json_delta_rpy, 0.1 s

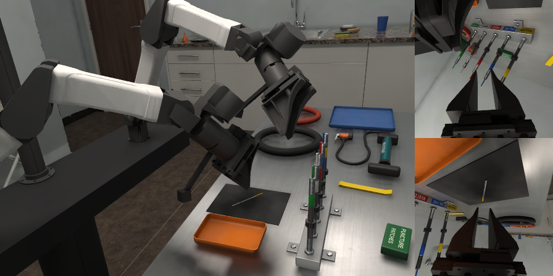R 491 144 48, 35 59 -73, -86 51 0, 20. L 576 185 170, 60 -58 -55, 26 79 -56, 26. Camera 773 -459 449, -47 79 -39, 87 48 -8

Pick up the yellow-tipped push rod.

{"right": {"position": {"x": 1.5, "y": 1.4, "z": -5.9}}}
